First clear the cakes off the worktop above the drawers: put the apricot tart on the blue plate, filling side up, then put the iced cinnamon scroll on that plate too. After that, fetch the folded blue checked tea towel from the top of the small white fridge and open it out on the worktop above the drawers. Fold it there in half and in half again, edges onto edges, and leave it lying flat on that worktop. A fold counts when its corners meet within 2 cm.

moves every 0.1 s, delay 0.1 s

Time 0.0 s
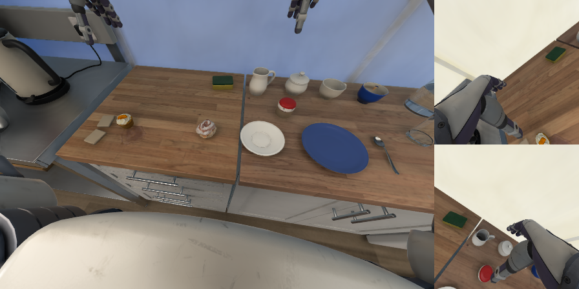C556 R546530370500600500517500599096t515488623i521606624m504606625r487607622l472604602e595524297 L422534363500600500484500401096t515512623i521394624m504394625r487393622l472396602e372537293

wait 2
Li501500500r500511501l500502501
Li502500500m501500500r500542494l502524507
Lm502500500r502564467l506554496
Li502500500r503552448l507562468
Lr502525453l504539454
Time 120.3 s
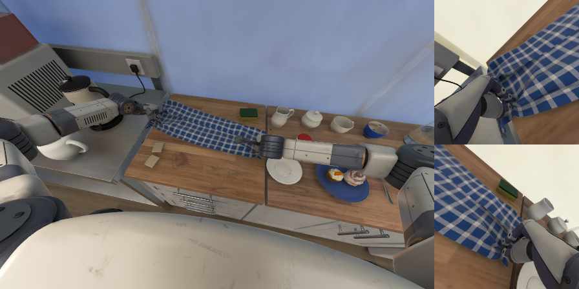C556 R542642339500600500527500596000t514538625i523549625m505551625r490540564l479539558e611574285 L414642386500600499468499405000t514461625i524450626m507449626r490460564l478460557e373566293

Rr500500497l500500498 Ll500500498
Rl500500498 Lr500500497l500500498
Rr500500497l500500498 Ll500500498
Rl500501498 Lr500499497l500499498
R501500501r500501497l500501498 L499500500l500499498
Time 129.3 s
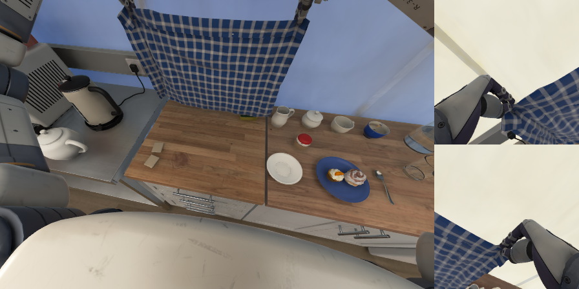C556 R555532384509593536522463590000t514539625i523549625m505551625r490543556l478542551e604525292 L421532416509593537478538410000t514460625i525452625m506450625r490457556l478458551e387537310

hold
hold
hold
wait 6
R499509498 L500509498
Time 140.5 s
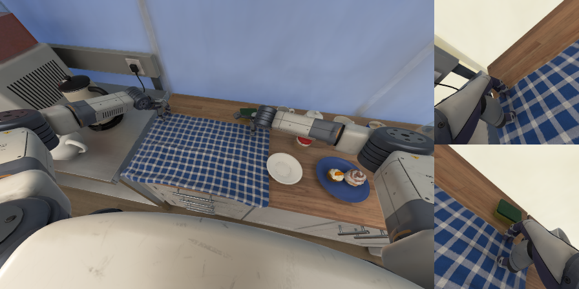C556 R541641370501600500519499598038t515520624i523573625m506573625r490540566l479539560e599572295 L424642394500600500479500402037t515479624i524427625m507427625r490460566l478461559e381566303

R500502500 L500502500
R500502500 L500502500
R500502501 L500502501
R501502503 L501502504
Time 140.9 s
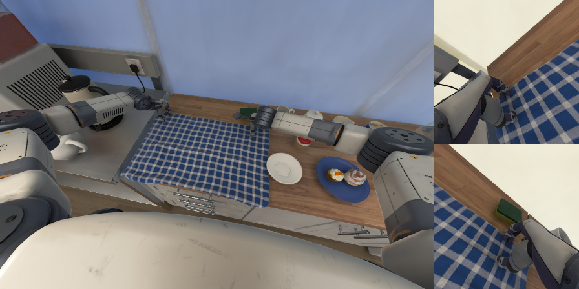C556 R541642370501600500519499598038t515520624i523573625m506573625r490540566l479539560e599572295 L424642395500600500479500402037t515479624i524428625m507427625r490460566l478461559e381566303

R501502506 L501502508
R502503509i501500500 L502502512500500500500m500499500
R502503510t500501500 L503502514i500499501
R503502511i501501500 L503502515i500498501m499498501
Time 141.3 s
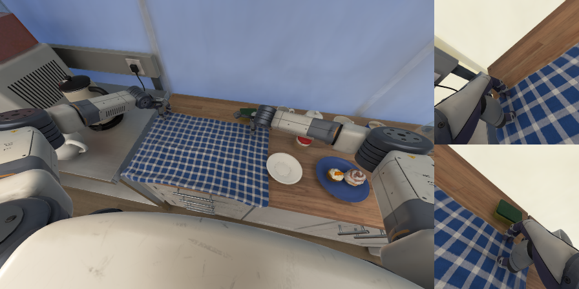C556 R541642373501600501519499598038t515520624i524572625m506573625r490540566l479539560e598572296 L424642398500600500479500402037t515479624i523428625m507428625r490460566l478461559e383567305

R503502510 L503502515
R502502510t500502500 L503503514m500499500
R502502509 L503503512i501497500
R501502508 L502503510
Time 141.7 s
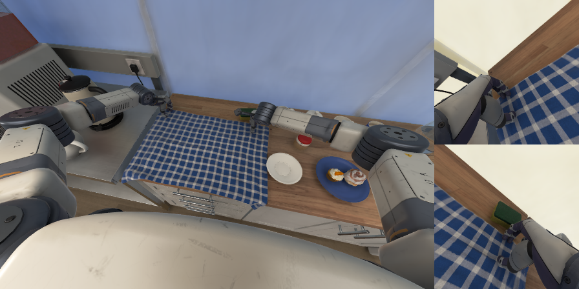C556 R542642376501600500519500598037t515520624i524573625m506573625r490540566l479539560e596572297 L425642403500600500480500402037t515479624i523428626m506427625r490460566l478461559e387568308

R501502506 L501502508
Ri499501500
L500502502i501497501m500500501
Ri499501501
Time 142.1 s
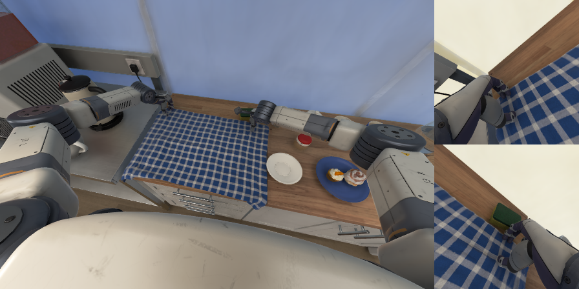C556 R542642378501600500519500598037t515521624i524573625m506573625r490540566l479539560e595572298 L426642405500600500479500402037t515479624i524428625m506427625r490460566l478461559e389569310

hold
Li500497500
Ri501500500
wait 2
Li500499500
R501497500t501500501 L500498500
R501488500 L500488500
